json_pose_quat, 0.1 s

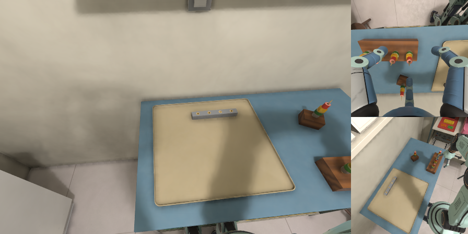R 130 -473 1037, 0 0 -100, 55 84 0, 103, tips 0 -59 147, 52 30 146, -52 30 147. Base. Camera 50 201 1469, 61 -7 -79, -11 -99 0
{"arm": {"position": [0.130, -0.473, 1.037], "rotation": [0.000, 0.287, 0.958, 0.001], "gripper": 0.103, "thumb": [0.000, -0.059, 0.147], "index": [0.052, 0.030, 0.146], "middle": [-0.052, 0.030, 0.147]}, "base": [0.000, 0.000, 0.000]}

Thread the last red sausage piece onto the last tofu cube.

{"done": true}
